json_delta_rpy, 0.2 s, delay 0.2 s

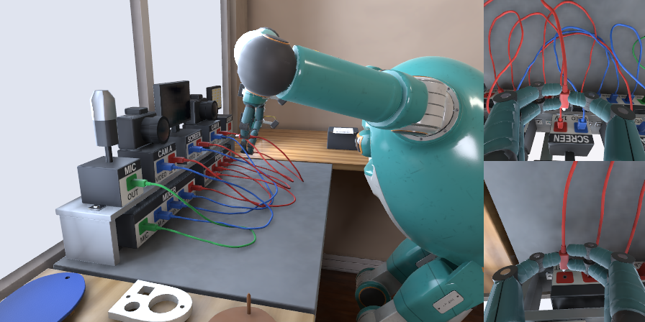R 520 -134 48, 16 3 -99, -3 100 2, 7, tips 0 -13 129, 12 11 130, -12 11 130. L 454 133 159, 20 0 -98, 1 100 0, 7, tips 0 13 129, 12 -11 130, -12 -11 130. Base. Camera 227 986 346, 26 -93 -27, -96 -27 -1

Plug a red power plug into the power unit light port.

{"right": {"position": {"x": 1.3, "y": -0.1, "z": -1.5}, "grip": 0.00}, "left": {"grip": 0.00}}
